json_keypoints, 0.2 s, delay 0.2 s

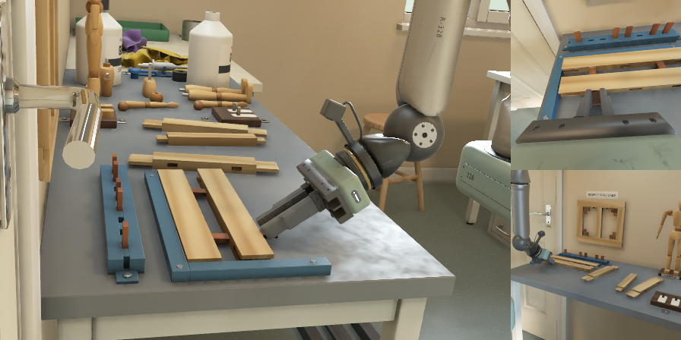R 564 163 802, 82 0 -57, 0 -100 0, 15. Camera 799 856 1121, -27 -91 -32, -96 26 9
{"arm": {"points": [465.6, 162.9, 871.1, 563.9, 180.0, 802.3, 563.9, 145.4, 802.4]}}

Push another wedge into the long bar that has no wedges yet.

{"arm": {"points": [469.0, 163.7, 871.1, 567.4, 173.5, 802.3, 567.4, 153.5, 802.4]}}
